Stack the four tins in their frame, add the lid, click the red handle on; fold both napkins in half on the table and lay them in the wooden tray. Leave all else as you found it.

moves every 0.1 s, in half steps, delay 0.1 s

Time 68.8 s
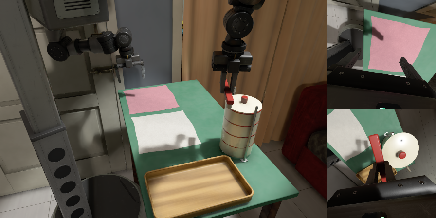C533 R556590420500600500600500498019e550494366 L461627518507600505598492520110e381586520

R569486501500462500500
R560496499501468498500
R547502497501474498500
R524504498
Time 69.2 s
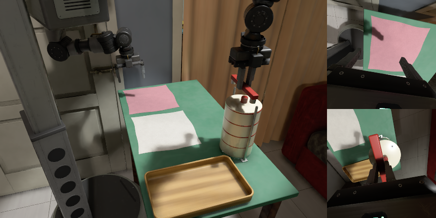C533 R568588420499600500598501522019e551492369 L461627518507600505598492520110e381586520

R508502499
hold
hold
hold
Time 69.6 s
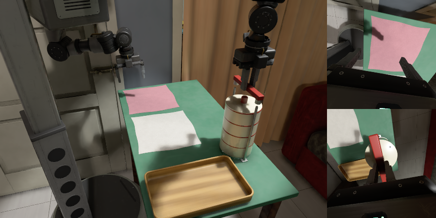C533 R570588420500600500597500526019e551492369 L461627518507600505598492520110e381586520

R500508500
R499518502500498500500
R499520502
R500516500
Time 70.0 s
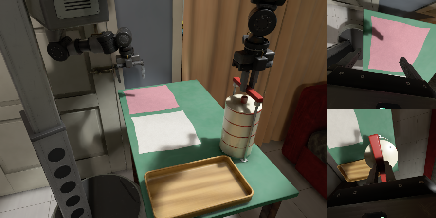C533 R570591420500600500596500527019e551493370 L461627518507600505598492520110e381586520

R498514499
R497512500
hold
hold
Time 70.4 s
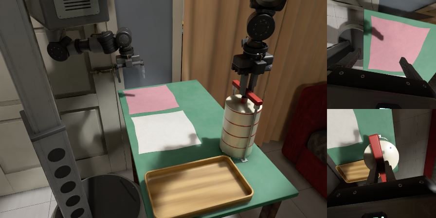C533 R570593420500600500596500527019e552494370 L461627518507600505598492520110e381586520

R500500500
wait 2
R498508499
R498516499
R498520499
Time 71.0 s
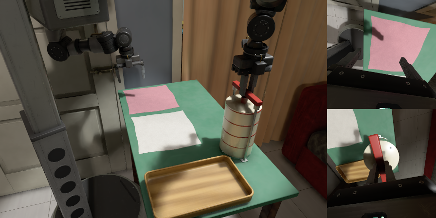C533 R570594420500600500596500527019e552495371 L461627518507600505598492520110e381586520

R498522499
R498528499e505508511
R498536499
hold
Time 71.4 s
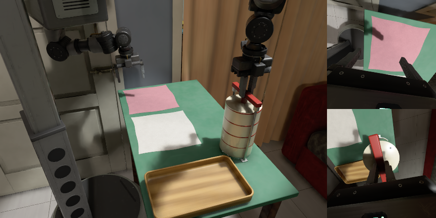C533 R570595420501600500596499527019e552495371 L460627518507600505598492520110e381586520

hold
hold
R500526497
R500516497
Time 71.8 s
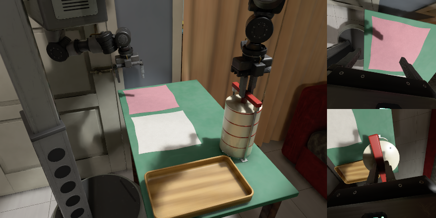C533 R570595420501600500596499527019e552495371 L460627518507600505598492520110e381586520

R498506499
R498498499
R498496499
hold
